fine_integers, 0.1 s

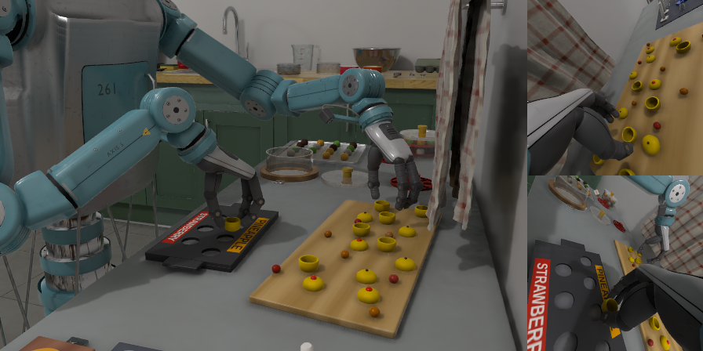R 405 -61 50, 0 0 -100, 71 70 0, 23, tips 15 25 124, 21 62 125, 4 64 125. L 647 104 63, 0 0 -100, -77 64 0, 51, tips 16 -14 124, 21 -80 126, 4 -80 125. Base. Camera 724 -769 346, -33 90 -27, 94 35 -1
40484,-6108,5029,12150,28924,-47,2317,1471,2510,12424,2135,6243,12535,404,6411,12533,64665,10391,6266,-13280,28454,-52,5063,1559,-1420,12427,2096,-7988,12552,392,-7979,12542,0,0,0

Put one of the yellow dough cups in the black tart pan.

39238,-6226,3711,12028,29023,-94,857,1540,2816,12368,2112,6015,12489,408,6369,12525,64692,10420,6260,-13280,28449,-44,5013,1554,-1501,12427,2094,-8010,12553,398,-8010,12540,-4,0,0
